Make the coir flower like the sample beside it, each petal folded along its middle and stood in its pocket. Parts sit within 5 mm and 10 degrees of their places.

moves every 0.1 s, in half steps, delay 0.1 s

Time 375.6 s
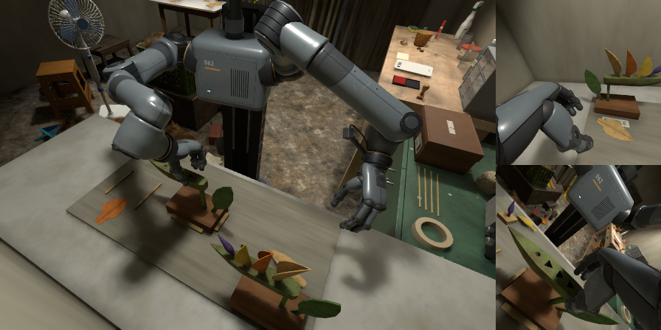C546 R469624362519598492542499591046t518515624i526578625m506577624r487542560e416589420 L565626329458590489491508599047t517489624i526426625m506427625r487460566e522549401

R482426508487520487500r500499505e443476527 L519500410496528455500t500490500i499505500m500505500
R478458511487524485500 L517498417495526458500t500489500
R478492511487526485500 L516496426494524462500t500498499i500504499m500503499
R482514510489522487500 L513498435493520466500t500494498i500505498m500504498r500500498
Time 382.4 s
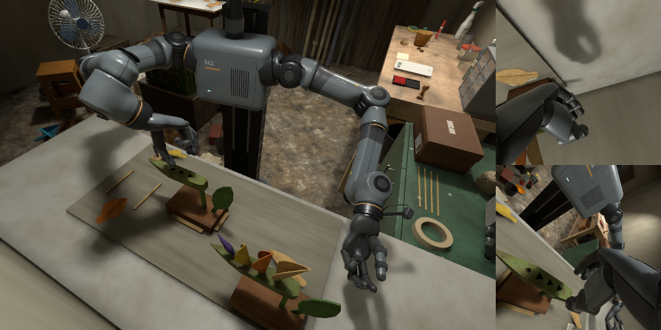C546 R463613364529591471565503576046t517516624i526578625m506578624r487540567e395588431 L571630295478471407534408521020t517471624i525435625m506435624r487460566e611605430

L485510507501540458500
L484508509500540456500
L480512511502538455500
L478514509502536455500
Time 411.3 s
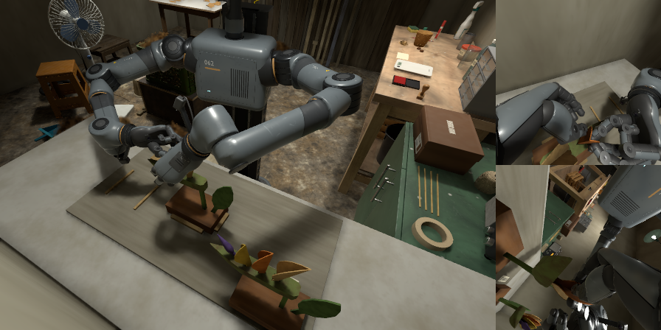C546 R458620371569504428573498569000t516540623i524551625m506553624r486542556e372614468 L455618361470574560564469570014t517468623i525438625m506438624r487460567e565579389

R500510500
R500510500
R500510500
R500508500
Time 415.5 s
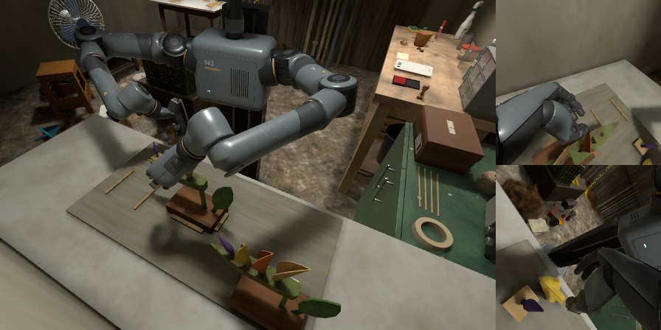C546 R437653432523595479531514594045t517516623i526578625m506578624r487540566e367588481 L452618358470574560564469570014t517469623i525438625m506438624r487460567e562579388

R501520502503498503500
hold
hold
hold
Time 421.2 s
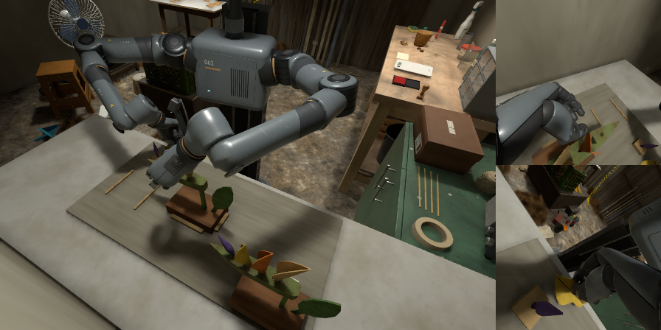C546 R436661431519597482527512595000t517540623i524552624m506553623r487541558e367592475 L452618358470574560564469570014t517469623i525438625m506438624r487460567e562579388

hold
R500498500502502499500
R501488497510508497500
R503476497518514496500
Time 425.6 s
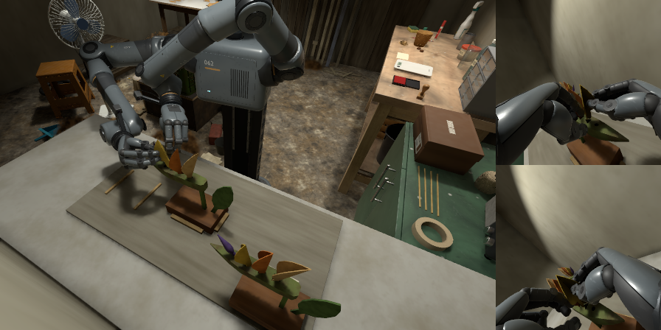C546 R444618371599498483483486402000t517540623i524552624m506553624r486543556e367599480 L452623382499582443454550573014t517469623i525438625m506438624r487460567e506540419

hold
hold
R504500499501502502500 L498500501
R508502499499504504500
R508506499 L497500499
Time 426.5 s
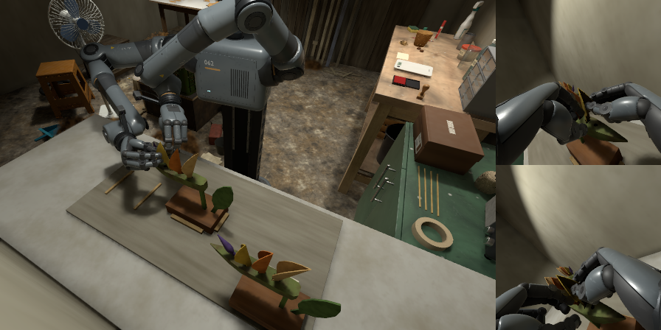C546 R445620371598499482482486403000t517540623i524552624m506553624r486543556e367601480 L451623381499582443454550573014t517469623i525438625m506438624r487460567e506540419

R506508498
R504510499
R504512499 Li500499500
R504510499 Li500499500
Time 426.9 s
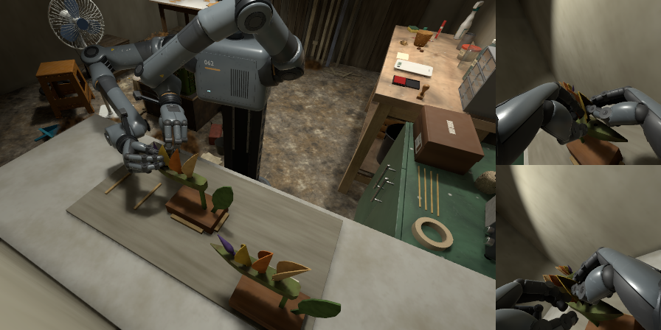C546 R446622370598499482482486403000t517540623i524552624m506553624r486543556e367603479 L451623382499582443454550573014t517469623i525438625m506438624r487460567e506540419

R504510499
R504510499
R504510499
hold
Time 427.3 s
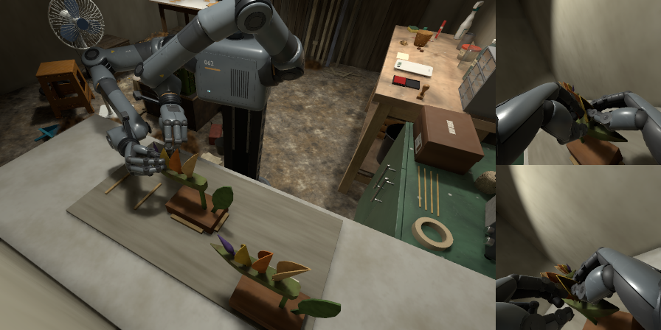C546 R447625370598499482482486403000t517540623i524552624m506553624r486543556e367605479 L451623381499582443454550573014t517469623i525438624m506438624r487460567e506540419

R500500500
hold
hold
hold
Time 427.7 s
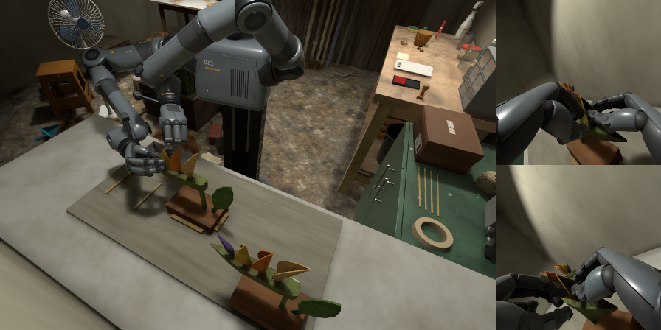C546 R447625370598499482482486403000t517540623i524552624m506553624r486543556e367605479 L451623382499582443454550573014t517469623i525438625m506438624r487460567e506540419

hold
hold
Rt504517493i499490495m500495497
Rt502507498i500496499m500498499
Rt500499500i500501500m500501500 L501500502
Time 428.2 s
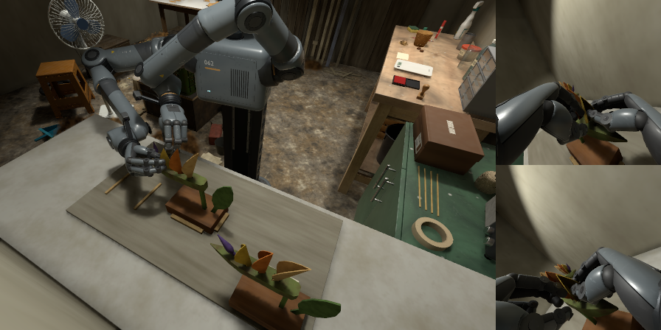C546 R447625370598499482482486403000t517540623i524552624m506553624r486543556e367605479 L451623381499582443454550573014t517469623i525438625m506438624r487460567e506540419

Ri500501500m500501500
Rt500498500i500501500m500501500
Rt500498500i500502500m500502500
Rt500495500i500505500m500504500
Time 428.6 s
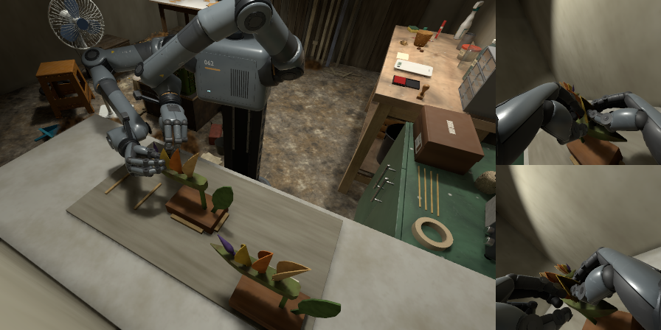C546 R447625370598499482482486403000t517538623i524555625m506555624r486543556e367605478 L451623382499582443454550573014t517469623i525438624m506438624r487460567e506540419

Rt500492501i501507500m500506500r500499505
Rt500491501
Rt500491501r500499505 Li500499501
Rt499490501r500499505
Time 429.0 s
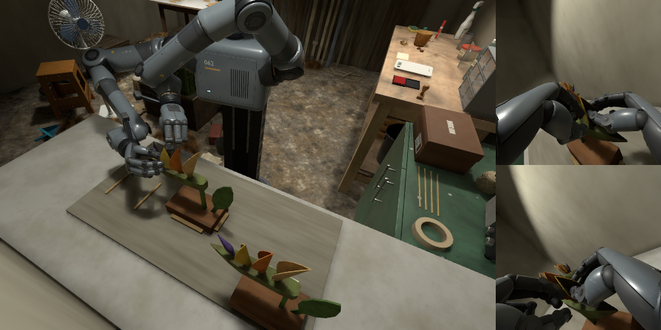C546 R447625370598500481482486403009t517535622i525561625m506561624r487542561e367605478 L451623382499582443453550573014t517469623i525439624m506438624r487460567e506540419

Rr500499505 L501500502
R501498502t500490502r500499504 L502500506
R499500503t500491502 L502500508i500497501
R499500503t500492502 L503500510
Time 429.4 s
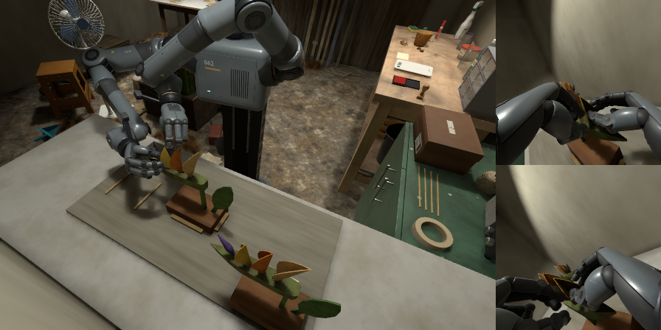C546 R447625370598500481482486403014t517531623i525562625m506562624r487541566e367605478 L451623383499582443453550573014t517469623i525439625m506438624r487460567e506540419

R492502501 L503500510i500497500
R484504501 L502500508
R475506500t500500501
R472506498t500506500 Li500501500
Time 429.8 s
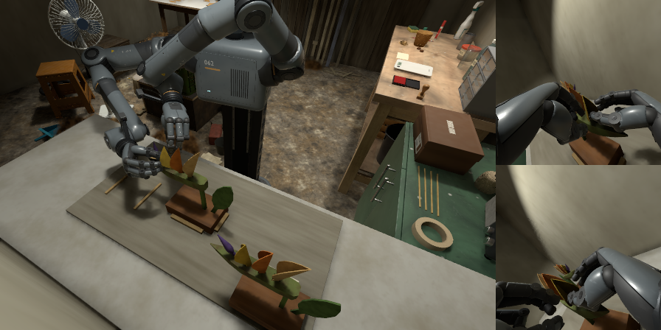C546 R444626370598500482482486403021t517524624i525562625m506562624r487540567e367604479 L452623384499582443454550573015t517469623i525436625m506438624r487460567e506539420

R477506499t500507499
R484504501
R492502501 L501500502
hold
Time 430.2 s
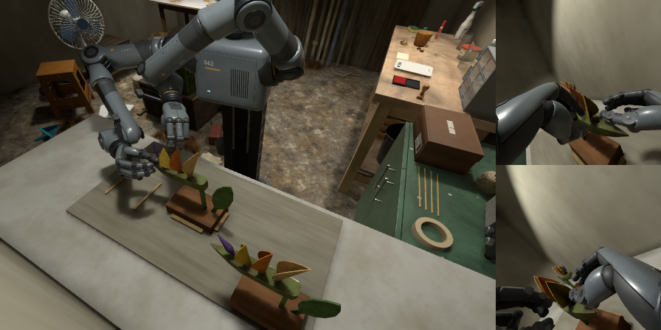C546 R439627370598500482482486403014t517531624i525562625m506562624r487540567e367602480 L452623384499582443454550573015t517469623i525437625m506438624r487460567e506539420

R500500500 L500500500
hold
Rt500498500i500502500m500502500
R498494507494498508500t500493500i501507500m500507500 L514496506502504499500
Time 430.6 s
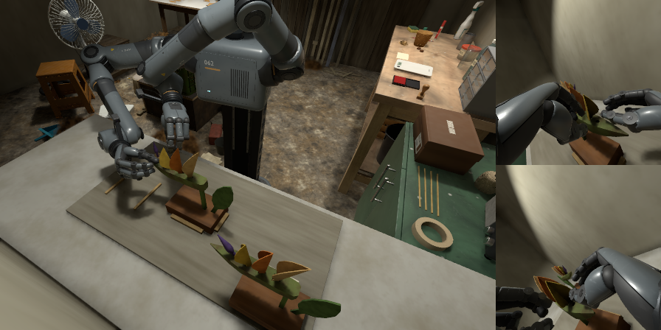C546 R439627370598500482482486403014t517531624i525562625m506562624r487540567e367602480 L452623385499582443454550573015t517469623i525438625m506438624r487460567e506539420

R494486514486496515500 L534492514504510501500
R493478525474494525500 L550490518509518501500
R492476534466490532500 L557492520511524501500
R489476537461486536500 L550496518511522501500
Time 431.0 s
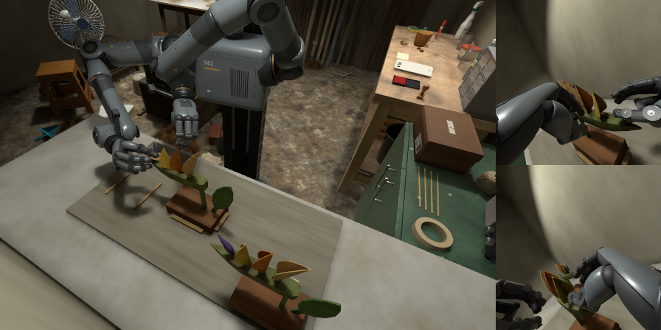C546 R438624374598511484488470405027t517525624i525569625m506568624r487540567e366599482 L459621387493585447461547580015t517469623i525438625m506438624r487460567e514535419

R487480538460484538500 L538500513510518499500
R484484541460484538500 L521500506506512498500
R484486541460482538500 L507500502
R486488542460480540500
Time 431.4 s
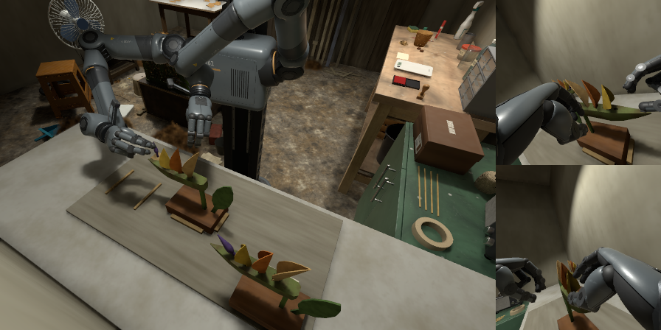C546 R435621383593536488512443419027t517525624i526569625m506569624r487540567e366592487 L466621390487587453471542586015t517469623i525438625m506438624r487460567e527531418

R487492544462480539500
R487496544462478539500
R489498544462476539500
R488502542465476541500
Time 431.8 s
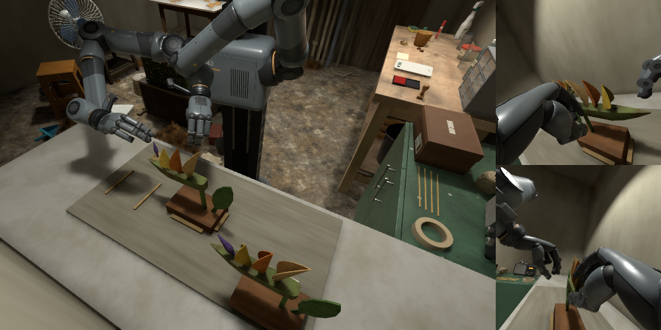C546 R431620393580559488543431442027t517525624i526569625m506569624r487540567e366586492 L466621390488587453471542586015t517469623i525438625m506438624r487460567e527530418

R487506544467476540500
R488510546467474542500
R489514545467472542500
R489520545469472541500
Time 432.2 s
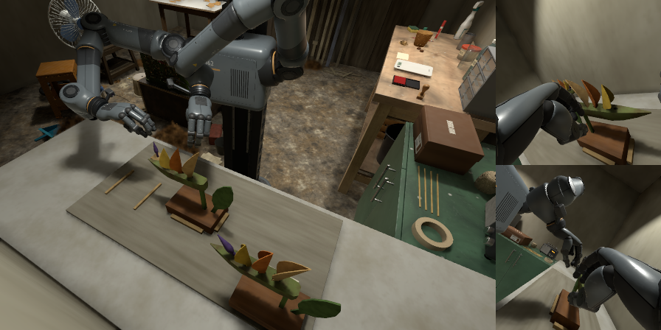C546 R428623402560578483572438470027t517525624i526569625m506569624r487540567e368581497 L466621390488587453471542586015t517469623i525438625m506438624r487460567e526531418

R490524547472470543500
R490528547474470544500
R488532548477470545500
R488534548480470542500
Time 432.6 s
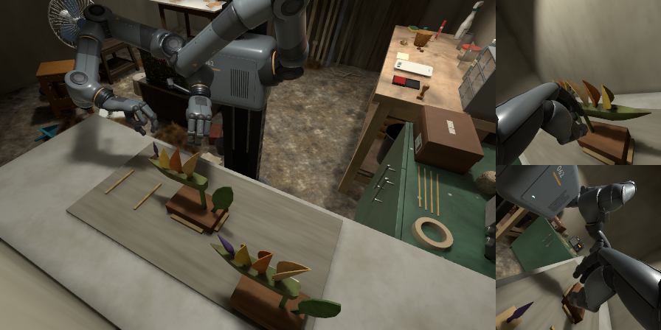C546 R424629412537590476593462500027t517525624i526569625m506569624r487540567e370576503 L466621390488587453471542586015t517469623i525438625m506438624r487460567e526531418

R489536545482470542500
R492538540484474537500
R494536533489478531500
R496536520494486521500
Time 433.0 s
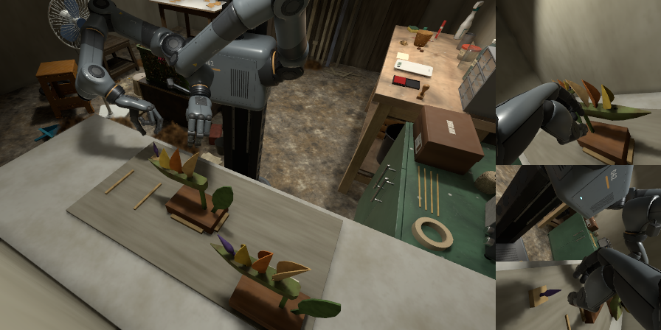C546 R421638422515594468597492523027t517525624i526569625m506569624r487540567e372571508 L466621390488587453471542586015t517469623i525438625m506438624r487460567e526531418

R500534506499494509500
R500524500
R499510498500500500500
hold
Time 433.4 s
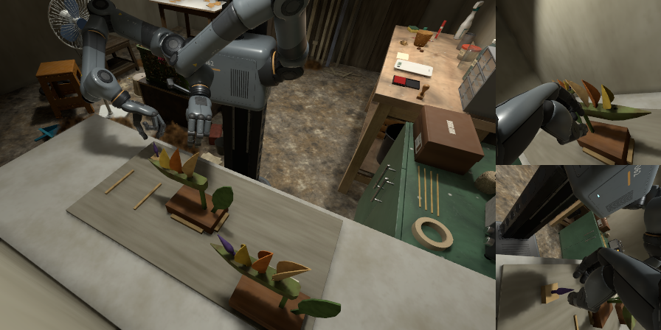C546 R421644423510594468596499528027t517525624i526569625m506569624r487540567e372572508 L466621390488587453471542586015t517469623i525438625m506438624r487460567e526531418

hold
hold
hold
R501520497
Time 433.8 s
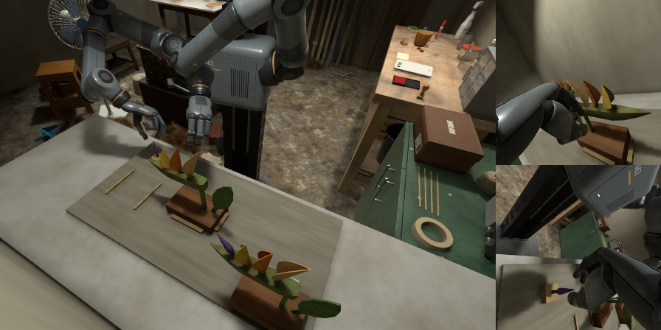C546 R421644423510594467596499528027t517525624i526569625m506569624r487540567e372572508 L466621390488587453471542586015t517469623i525438625m506438624r487460567e526530418

R504542492499500503500
R503554491
R503554491
R502544493
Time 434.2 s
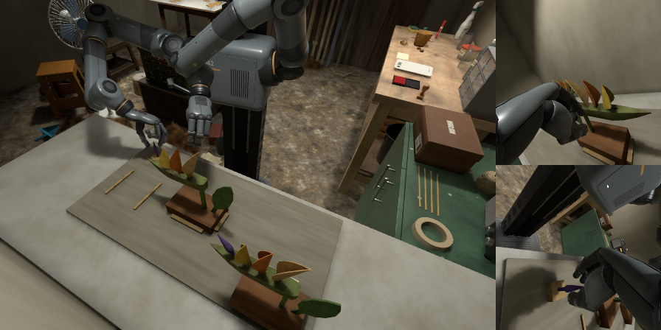C546 R421653422509594467596500528027t517525624i526569625m506569624r487540567e370575504 L466621390488587453471542586015t517469623i525438625m506438624r487460567e526530418

R503530495
R501516497
hold
hold
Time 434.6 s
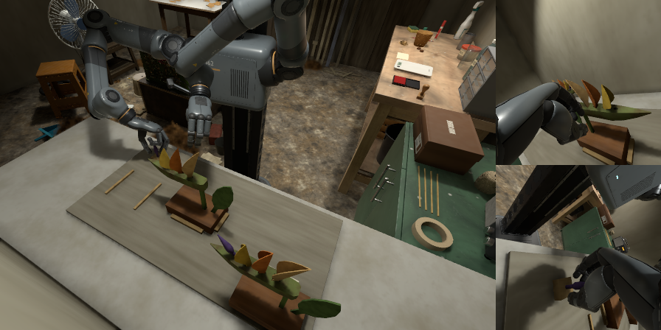C546 R422659421509594467596500528027t517525624i526569625m506569624r487540567e368579501 L466621390488587453471542586015t517469623i525438625m506438624r487460567e526530418

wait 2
Rt500504500i500497500m500498500
Rt500506500i499495500m500496500
Ri499494500m500496500
Rt500505500i499494500m500496500
Rt500504500i499494500m500496500
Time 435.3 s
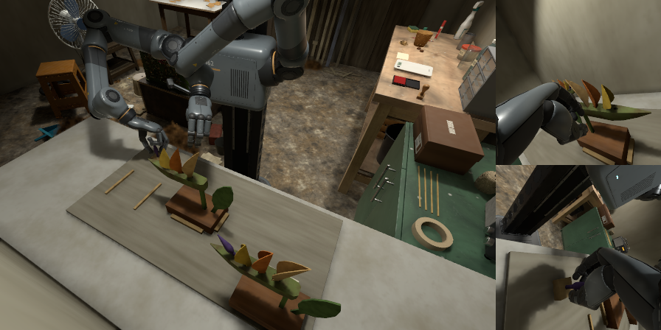C546 R422659421509594467596500528018t517530624i525564625m506565624r487540567e368579501 L466621390488587453471542586015t517469623i525438625m506438624r487460567e526531418

Rt500504500i499494500m500496500
Rt500504500i499494500m500495500
Rt500499500i500499499m500495500
Rm500495500
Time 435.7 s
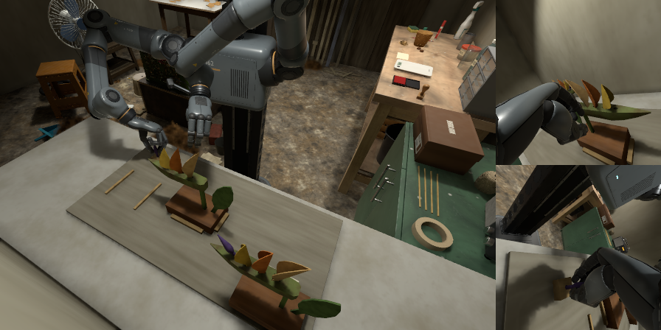C546 R422659421509594467596500528009t517533624i524558626m506560624r487540567e368579501 L466621390488587453471542586015t517469623i525438625m506438624r487460567e526530418

Rt501505499i500496499m500500499
Rt501511497i499493499m500500499r500500498
Ri499494499r500500497
Rm500497499r500500497
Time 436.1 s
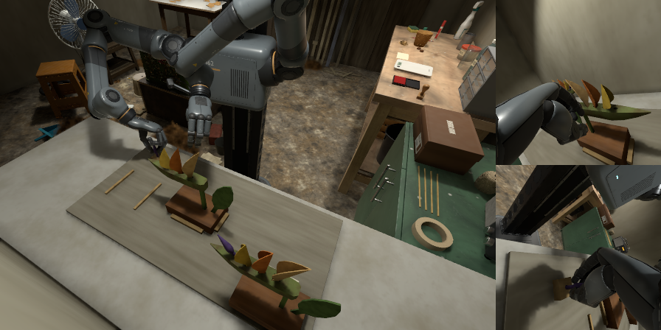C546 R422659421509594467596500528008t517533624i524557625m506559624r487540566e369579501 L466621390488587453471542586015t517469623i525438625m506438624r487460567e526531418

R500496500t501509498i499494498r500500497
R500488500r500500497
R500478500r500500497
R500470500i499493498r500500497
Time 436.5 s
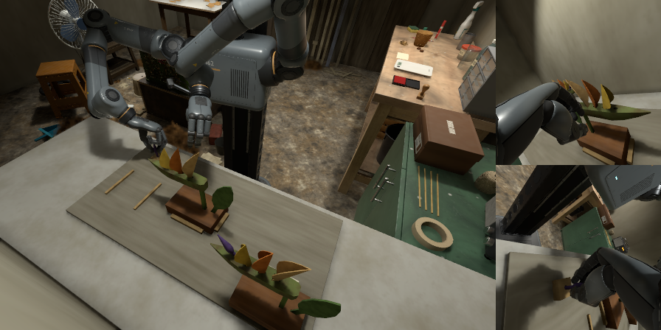C546 R422658421509594467596500528006t516535624i524556625m506558624r487541562e369579502 L466621390488587453471542586015t517469623i525438625m506438624r487460567e526531418

R500470500
R500478500500498500500t502509497m500497498r500501497
R500488500
Rt502510497
